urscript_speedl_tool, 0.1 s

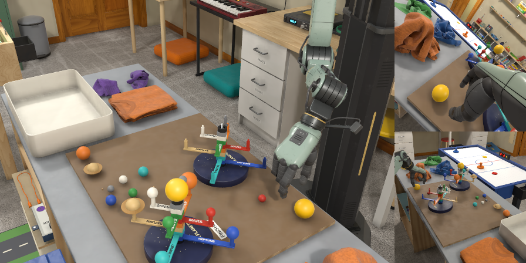R 252 697 842, -1 100 1, -75 0 -66, 41, tips 19 14 149, 19 96 150, 8 52 89, -13 49 79. Base. Camera 1543, 0 53 85, 100 0 0

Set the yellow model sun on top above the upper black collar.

speedl(in_tool([0.009, 0.000, 0.007, 0.00, 0.00, 0.00]), a=5)
rq_move(164)
set_thumb([0.000, 0.000, 0.000])
set_index([0.000, 0.000, 0.000])
set_middle([0.000, 0.000, 0.000])
set_ring([0.000, 0.000, 0.000])
set_base([0.000, 0.000, 0.00])
